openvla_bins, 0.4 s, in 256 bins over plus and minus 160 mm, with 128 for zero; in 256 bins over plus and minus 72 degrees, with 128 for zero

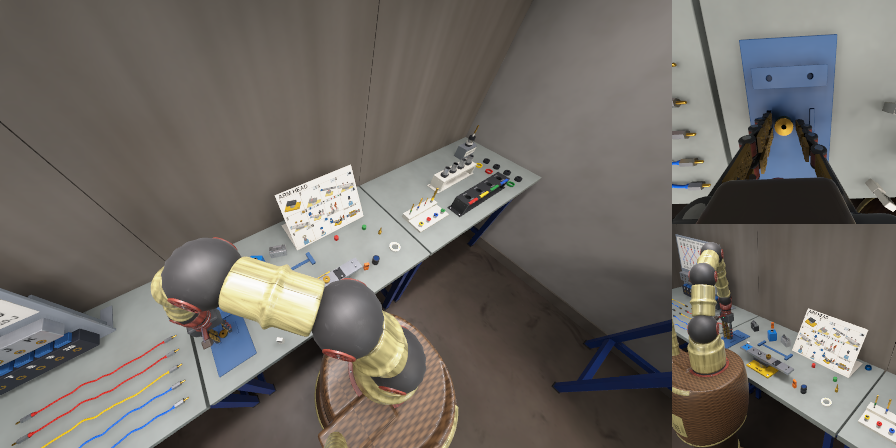R -438 417 860, -1 63 78, 84 -42 35, 37. Base. Camera 1822, 1 -63 -78

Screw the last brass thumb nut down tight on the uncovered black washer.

127 128 128 128 128 128 44 128 128 128
